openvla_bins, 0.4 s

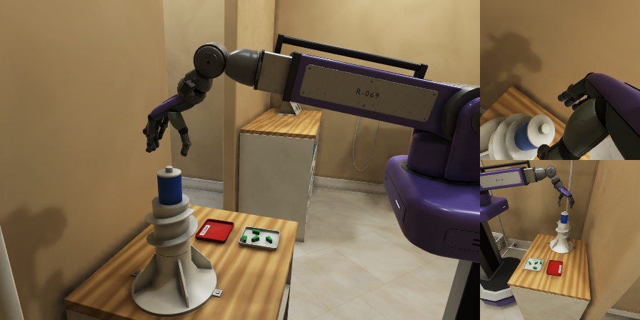R -173 -27 706, -2 95 30, -96 -11 27, 73, tips 15 3 122, 21 92 122, 4 92 123, -12 93 120, -28 93 103. Camera 584, 2 -95 -30

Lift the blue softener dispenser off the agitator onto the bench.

128 155 138 128 128 128 202 128 128 128 128 128 128 128 128 128 128 128 128 128 128 128
